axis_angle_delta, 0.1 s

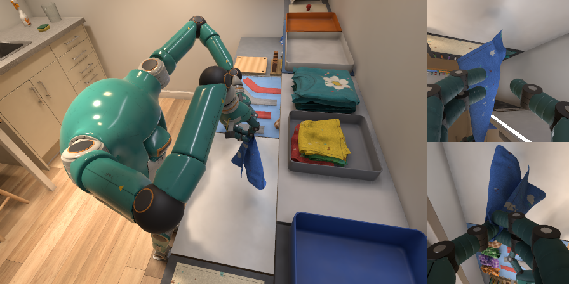R 476 -33 369, 31 25 -92, -95 0 -31, 0, tips 0 -7 145, 12 2 147, -12 4 146. L 452 157 226, 33 -80 -50, 93 38 0, 26, tips 0 22 145, 12 -21 146, -12 -21 147. Base. Camera 526 -557 877, -20 67 -71, 97 22 -7

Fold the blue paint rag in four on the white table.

right gripper: 0.1; thumb: 0.0 2.8 -1.8; index: 0.0 -2.4 -1.4; middle: 0.0 -2.3 -1.3
left gripper: 2.6; thumb: 0.0 0.0 0.0; index: 0.0 0.0 0.0; middle: 0.0 0.0 0.0
base: 0.0 0.0 0.0
